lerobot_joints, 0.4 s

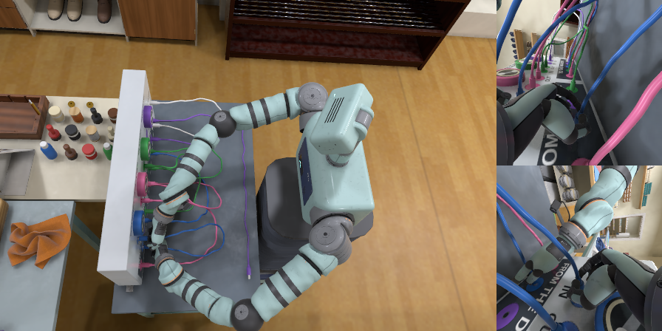R joints 83 9 -71 58 -128 44 137, 581 165 165, 57 1 -82, -1 100 0, 0, tips 16 29 89, 16 45 91, 5 36 55. L joints 64 53 -86 75 -19 20 41, 581 160 49, 57 -17 -80, 0 98 -21, 0, tips 16 -29 90, 18 -46 92, 6 -37 55. Torso joints 281. Base. Camera 414 462 1382, -13 -42 -90, -99 4 12
{"right_j1.pos": 83.1, "right_j2.pos": 9.4, "right_j3.pos": -70.8, "right_j4.pos": 58.3, "right_j5.pos": -127.9, "right_j6.pos": 43.9, "right_j7.pos": 137.4, "right_grip.pos": 0, "right_thumb_x.pos": 16.3, "right_thumb_y.pos": 28.7, "right_thumb_z.pos": 89.1, "right_index_x.pos": 15.8, "right_index_y.pos": 44.6, "right_index_z.pos": 91.3, "right_middle_x.pos": 5.4, "right_middle_y.pos": 36.4, "right_middle_z.pos": 54.7, "left_j1.pos": 64.1, "left_j2.pos": 52.5, "left_j3.pos": -85.8, "left_j4.pos": 75.4, "left_j5.pos": -19.0, "left_j6.pos": 19.7, "left_j7.pos": 41.2, "left_grip.pos": 0, "left_thumb_x.pos": 16.0, "left_thumb_y.pos": -29.2, "left_thumb_z.pos": 89.7, "left_index_x.pos": 17.6, "left_index_y.pos": -45.7, "left_index_z.pos": 91.6, "left_middle_x.pos": 5.6, "left_middle_y.pos": -37.1, "left_middle_z.pos": 55.1, "t1.pos": 281.1, "forward.pos": 0.0, "left.pos": 0.0, "turn_left.pos": 0.0}

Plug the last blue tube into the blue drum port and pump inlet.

{"right_j1.pos": 83.2, "right_j2.pos": 7.9, "right_j3.pos": -69.9, "right_j4.pos": 53.1, "right_j5.pos": -123.9, "right_j6.pos": 42.6, "right_j7.pos": 131.9, "right_grip.pos": 0, "right_thumb_x.pos": 15.7, "right_thumb_y.pos": 36.9, "right_thumb_z.pos": 86.5, "right_index_x.pos": 17.4, "right_index_y.pos": 36.1, "right_index_z.pos": 87.0, "right_middle_x.pos": 5.5, "right_middle_y.pos": 37.5, "right_middle_z.pos": 52.8, "left_j1.pos": 64.7, "left_j2.pos": 50.0, "left_j3.pos": -85.6, "left_j4.pos": 70.2, "left_j5.pos": -19.4, "left_j6.pos": 22.4, "left_j7.pos": 40.3, "left_grip.pos": 0, "left_thumb_x.pos": 15.6, "left_thumb_y.pos": -37.6, "left_thumb_z.pos": 86.3, "left_index_x.pos": 17.4, "left_index_y.pos": -36.6, "left_index_z.pos": 86.6, "left_middle_x.pos": 5.6, "left_middle_y.pos": -37.1, "left_middle_z.pos": 54.1, "t1.pos": 281.3, "forward.pos": 0.1, "left.pos": 0.0, "turn_left.pos": 0.0}
